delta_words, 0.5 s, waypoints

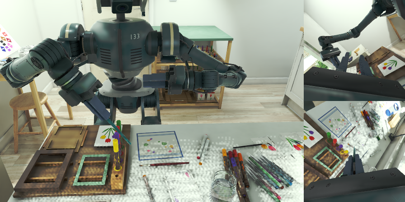R -133 336 539, 55 83 3, 75 -48 -46, 7. L -18 304 699, -100 1 -3, -1 83 56, 30. Base. Camera 601, 0 48 88, 100 0 0

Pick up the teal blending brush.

R left 18 up 22 away 79 tipaway 4 cw 2 tipright 32 close 7 L right 0 tipaway 0 B500500500
